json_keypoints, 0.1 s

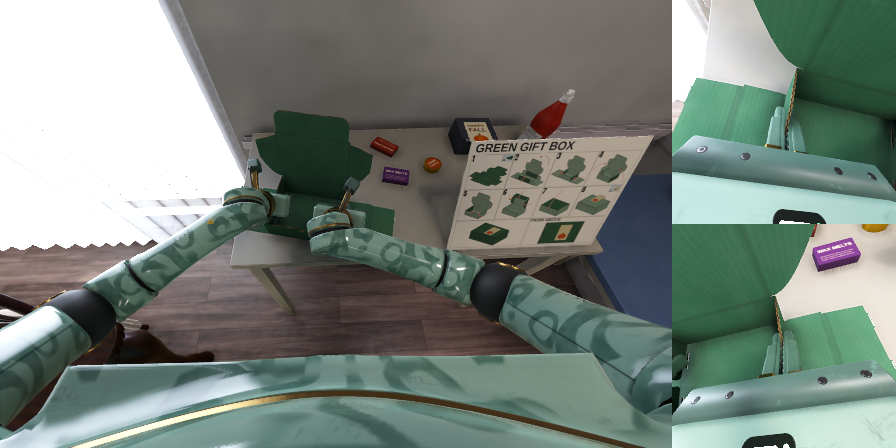R 509 -34 39, 72 -18 -67, -23 -97 1, 2. L 555 141 21, 66 -12 -74, -20 -98 -1, 2. Base. Camera 146 -3 584, 50 -1 -87, -2 -100 0
{"right": {"points": [422.5, -12.5, 119.2, 511.4, -23.2, 38.5, 506.3, -44.3, 38.7]}, "left": {"points": [476.7, 156.4, 110.2, 553.3, 130.6, 20.8, 557.6, 152.2, 21.0]}, "base": [0.0, 0.0, 0.000]}

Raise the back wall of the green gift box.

{"right": {"points": [423.7, -12.2, 111.4, 513.0, -10.1, 28.2, 503.5, -53.8, 28.8]}, "left": {"points": [473.2, 159.0, 94.3, 551.6, 134.6, 6.3, 555.5, 154.2, 6.5]}, "base": [0.1, 0.0, 0.000]}
